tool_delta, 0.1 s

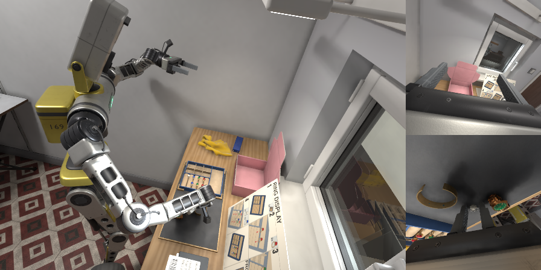R 35 878 600, -31 91 29, -68 0 -73, 25. L -10 372 989, 94 7 -34, -33 -14 -94, 110. Base. Camera 903, 7 60 80, 99 -12 0

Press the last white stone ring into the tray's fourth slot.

R501500503500500500500 L500500500 B500500500
